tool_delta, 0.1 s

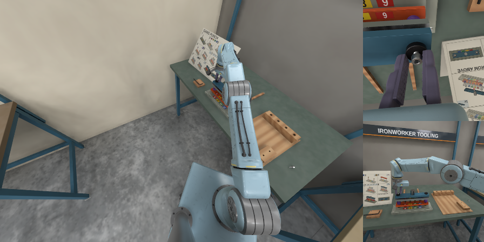R 250 549 717, 0 99 11, -64 -8 76, 20. Camera 699, 0 84 54, 100 0 0

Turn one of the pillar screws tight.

R504500500501501449500
